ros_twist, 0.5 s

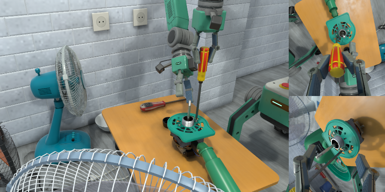R 495 -142 410, 29 64 -71, -73 -33 -60, 81. L 483 -89 558, 1 -1 -100, 96 -27 1, 24. Base. Camera 936 429 788, -40 -79 -46, -89 46 0

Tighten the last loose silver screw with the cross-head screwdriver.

right_twist: {linear: {x: 0.000, y: 0.000, z: 0.000}, angular: {x: 0.00, y: 0.00, z: 0.00}}
right_gripper: {position: 0.080}
left_twist: {linear: {x: -0.001, y: 0.004, z: -0.007}, angular: {x: 0.01, y: 0.00, z: -1.76}}
left_gripper: {position: 0.000}
cmd_vel: {linear: {x: 0.000, y: 0.000}, angular: {z: 0.000}}
